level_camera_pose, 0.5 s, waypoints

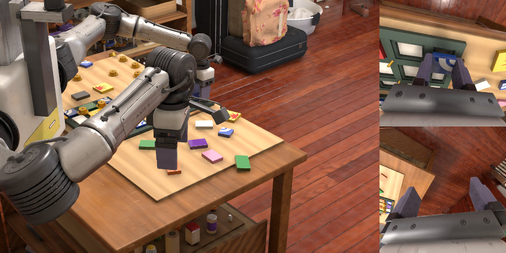R -38 633 1030, 0 100 0, -18 0 -98, 94. L 28 938 1894, 0 100 0, 63 0 -78, 39. Base. Camera 991, 0 49 87, 100 1 0
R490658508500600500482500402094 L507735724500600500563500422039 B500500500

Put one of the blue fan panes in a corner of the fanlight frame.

L507739723500600500563500422054
